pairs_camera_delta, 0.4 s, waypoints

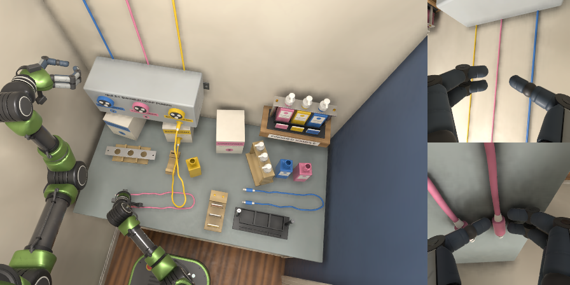R -424 298 1361, -28 38 88, -5 91 -41, 22, tips 0 -20 129, 12 20 130, -12 19 131. L -426 -229 888, 57 -45 69, -77 -59 25, 29, tips 0 23 129, 12 -22 130, -12 -23 130. Base. Camera 2173, -1 -38 -93

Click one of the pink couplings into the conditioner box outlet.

R: position x=+0 y=+2 z=+5 grip=-11 thumb thumb_x=+0 thumb_y=+5 thumb_z=+1 index index_x=+0 index_y=-5 index_z=+1 middle middle_x=+0 middle_y=-7 middle_z=+0 | L: position x=+0 y=+0 z=+0 grip=-1 thumb thumb_x=+0 thumb_y=+0 thumb_z=+0 index index_x=+0 index_y=+0 index_z=+0 middle middle_x=+0 middle_y=+0 middle_z=+0 | base forward=+0 left=+0 turn_left=+0.0
